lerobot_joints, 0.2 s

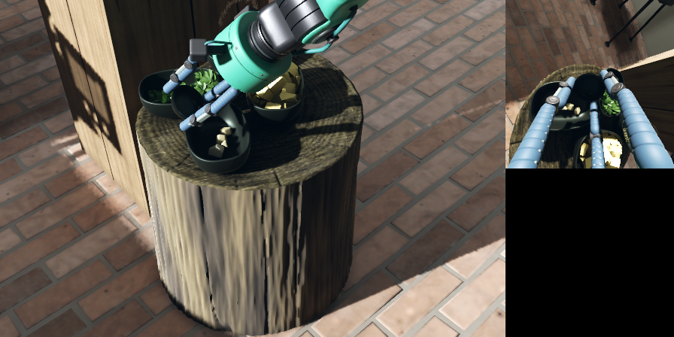R joints -37 80 20 43 89 23 -25, 797 730 94, 21 65 -73, 23 69 68, 60. Torso joints 93. Camera 24 551 718, 71 7 -70, 8 -100 -3
{"j1.pos": -37.4, "j2.pos": 79.6, "j3.pos": 19.5, "j4.pos": 42.6, "j5.pos": 88.5, "j6.pos": 22.6, "j7.pos": -24.9, "grip.pos": 47, "t1.pos": 93.2}

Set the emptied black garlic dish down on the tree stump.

{"j1.pos": -38.4, "j2.pos": 84.0, "j3.pos": 7.5, "j4.pos": 48.8, "j5.pos": 67.6, "j6.pos": 20.4, "j7.pos": -3.7, "grip.pos": 39, "t1.pos": 93.2}
